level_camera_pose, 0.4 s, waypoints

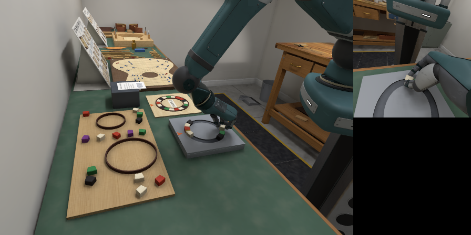R 182 383 606, 16 89 42, 93 0 -36, 5, tips 16 33 124, 16 62 125, 6 44 64. Base. Camera 429, 3 51 86, 100 -6 0
R545596402516589542593500464005t500500500i500500500m500500500 B500500500

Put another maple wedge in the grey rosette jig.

R545596397518586547593500464000t500505498i501494499
